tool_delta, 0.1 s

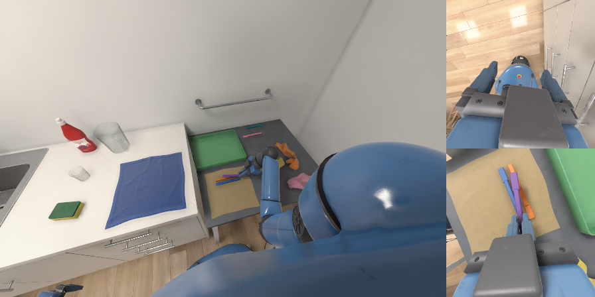R 105 743 432, -54 84 -2, -3 0 100, 11. L -560 774 -94, 0 100 0, 12 0 99, 94. Base. Head -25 50. Camera 1578, 0 77 64, 100 0 0

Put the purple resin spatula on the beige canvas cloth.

R513477523509500486497 L500500500 B500500500 E501501
